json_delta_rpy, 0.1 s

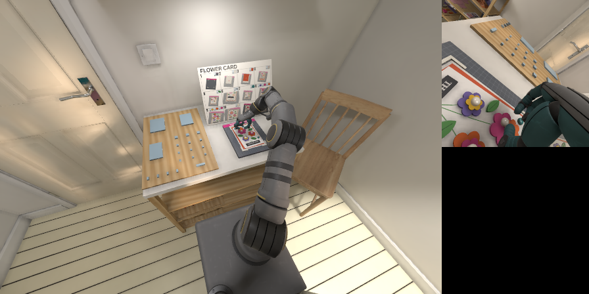R 532 -151 36, 1 4 -100, 20 98 4, 11, tips 15 23 90, 14 56 92, 6 37 62. Base. Head -18 50. Camera 13 134 578, 61 -20 -77, -31 -95 0

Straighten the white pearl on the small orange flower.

{"arm": {"grip": 0.14}}
